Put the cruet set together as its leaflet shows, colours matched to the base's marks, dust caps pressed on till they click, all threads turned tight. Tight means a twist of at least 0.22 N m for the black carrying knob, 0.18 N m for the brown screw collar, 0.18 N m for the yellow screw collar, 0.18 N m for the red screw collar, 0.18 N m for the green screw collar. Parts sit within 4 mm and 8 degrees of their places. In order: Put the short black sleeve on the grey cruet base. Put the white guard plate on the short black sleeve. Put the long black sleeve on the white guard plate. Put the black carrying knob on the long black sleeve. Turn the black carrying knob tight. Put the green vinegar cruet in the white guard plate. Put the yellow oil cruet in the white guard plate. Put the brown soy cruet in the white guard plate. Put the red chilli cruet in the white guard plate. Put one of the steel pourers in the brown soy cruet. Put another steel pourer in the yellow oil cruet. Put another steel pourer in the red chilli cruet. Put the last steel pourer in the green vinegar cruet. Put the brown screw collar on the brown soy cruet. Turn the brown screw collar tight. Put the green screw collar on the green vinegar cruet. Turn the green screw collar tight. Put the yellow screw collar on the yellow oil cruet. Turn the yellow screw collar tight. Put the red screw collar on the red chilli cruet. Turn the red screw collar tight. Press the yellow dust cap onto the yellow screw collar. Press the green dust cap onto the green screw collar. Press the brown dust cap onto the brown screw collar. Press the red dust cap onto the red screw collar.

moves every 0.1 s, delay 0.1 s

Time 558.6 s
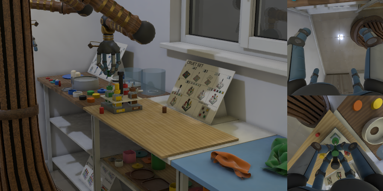C514 R453619840500600499587500550018t500481678i519500678m500519678r481500678e501552748 L308595920500600500595500468195t500610679i610500679m500390679r390500679e411532912

R500511499501500500500
R500504499
hold
hold
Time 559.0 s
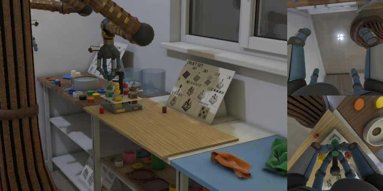C514 R453624840500600500587500550018t500481678i519500678m500519678r481500678e500554747 L308595920500600500595500468195t500610679i610500679m500390679r390500679e411532912

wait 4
R500500498
R500502498
R499504498
R499504499t500507497i489500495m500488494r514499493
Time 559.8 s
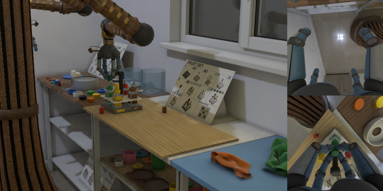C514 R453624840500600500587500550018t500481678i519500678m500519678r481500678e500555747 L308595920500600500595500468195t500610679i610500679m500390679r390500679e411532912

R500503499
R500503498
R499504498
R499504499t500507496i489501494m499490494r512499493
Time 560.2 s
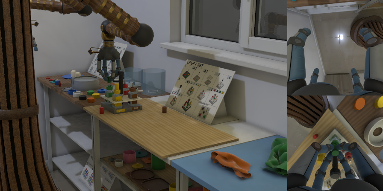C514 R453626840500600500587500550019t500481678i520499678m501519678r482500678e499556746 L308595920500600500595500468195t500610679i610500679m500390679r390500679e411532912

R500504499t500506497i490501495m498491495r511499494
R500503498m498492496r510499494
R500503498
R500502498m499491496r511499494
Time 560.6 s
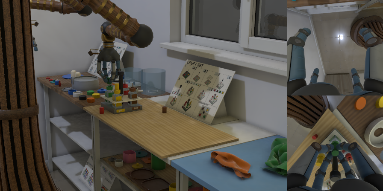C514 R453628840500600500587500550019t500481678i520499678m501519678r482499678e499556746 L308595920500600500595500468195t500610679i610500679m500390679r390500679e411532912

R500502499m499491495
R500503499i489501495m499490495
R499504498
R499503498
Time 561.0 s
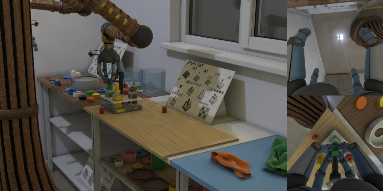C514 R453630840500600500587500550019t500481678i520499678m500519678r482499678e498557746 L308595920500600500595500468195t500610679i610500679m500390679r390500679e411532912

R500502499
R500502499
R499503499i490501495m499491496r511500494
R499502499
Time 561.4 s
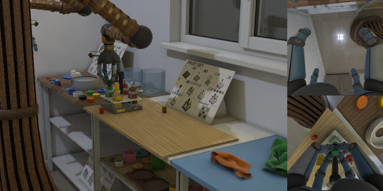C514 R453631840500600500587500550019t500481679i519499679m500519678r482499678e498557746 L308595920500600500595500468195t500610679i610500679m500390679r390500679e411532912

hold
R499501498
Rt500505497i491501495m500492496r510499495
hold
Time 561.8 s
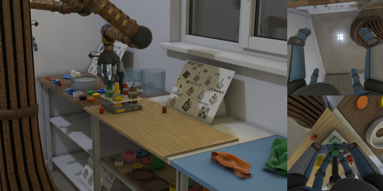C514 R453632840500600500587500550019t500481678i519499679m500519678r481499678e498558746 L308595920500600500595500468195t500610679i610500679m500390679r390500679e411532912

hold
R499502499t500510495i484500491m499485491r517500490
R499503499t500517490i475500484m499476484r526500483
R499503498t500518490i473501483m499474484r528500482
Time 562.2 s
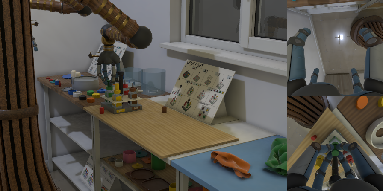C514 R453632840500600500587500550018t500481678i519499678m501519678r482499678e498558746 L308595920500600500595500468195t500610679i610500679m500390679r390500679e411532912

R499504498
R500505498m499476485
R500505498m499475485
R499505498
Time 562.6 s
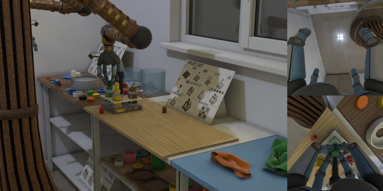C514 R453632840500600500587500550017t500482678i519499678m501518677r482500677e498558746 L308595920500600500595500468195t500610679i610500679m500390679r390500679e411532912

hold
hold
R500500499
hold
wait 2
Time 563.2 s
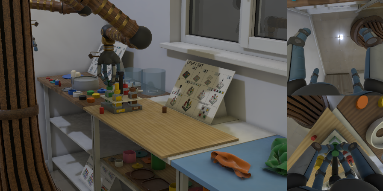C514 R453632840500600500587500550017t500482678i519499678m501518677r482500677e498558746 L308595920500600500595500468195t500610679i610500679m500390679r390500679e411532912

R499499498
hold
R500500499
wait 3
Rt500510494i484500491m499484491r517499490
Rt500502499i497500499m500497499r503500499
Rt500499500i501500500m500501500r499500500
Rt500499500i501500500m500502500r499500500
Rt500498499i502500499m500502499r498500499
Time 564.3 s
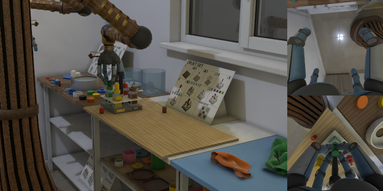C514 R453632840500600500587500550019t500481678i520499678m501519678r481500678e498558746 L308595920500600500595500468195t500610679i610500679m500390679r390500679e411532912

Rt500498499i502500499m500502499r498500499
Rt500493500i507501500m500507500r493500500
Ri507501501m500506501r493500501
Rt500495501i505501501
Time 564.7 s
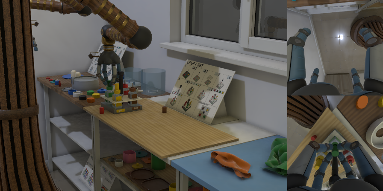C514 R453632840500600500587500550026t500477678i523499677m501523677r478500677e498558746 L308595920500600500595500468195t500610679i610500679m500390679r390500679e411532912

Rm499503501r497500501
hold
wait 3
R499497498
R499492498
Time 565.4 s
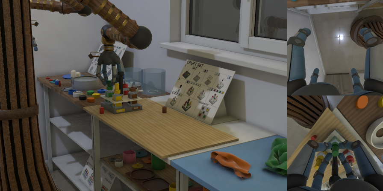C514 R453632840500600500587500550036t500472678i528500678m500528678r472500678e498558746 L308595920500600500595500468195t500610679i610500679m500390679r390500679e411532912

R500482498
R501467498500498500500
R504457497500495500500e513481507
R509457496500493500500e516477504
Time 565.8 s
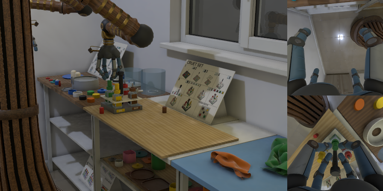C514 R453621840500600501586500552036t500472678i528500678m500528678r472500678e499556746 L308595920500600500595500468195t500610679i610500679m500390679r390500679e411532912

R515464494499493500500e515479499
R522473491499494500500e514482493
R528481489500494500500e514484486
R534490487500493500500e513485480
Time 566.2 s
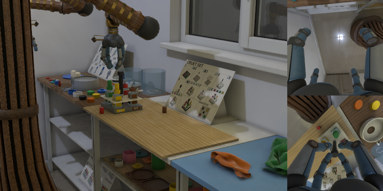C514 R461607837500600500580499560036t500472678i528500678m500528678r472500678e506547744 L308595920500600500595500468195t500610679i610500679m500390679r390500679e411532912

R540497485499492500500
R546505483499492500500
R548511482500491500500
R549514482500491500500e508490472
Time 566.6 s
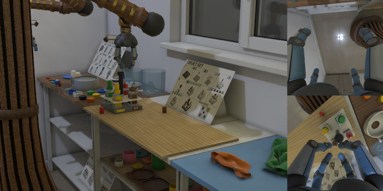C514 R480608831500600500572500570036t500472678i528500678m500528678r472500678e511542733 L308595920500600500595500468195t500610679i610500679m500390679r390500679e411532912

R550515482500491500500e507489475
R549516482500491500500e505491477
R548517482500491499500e503493480
R547520482500490499500e502495483
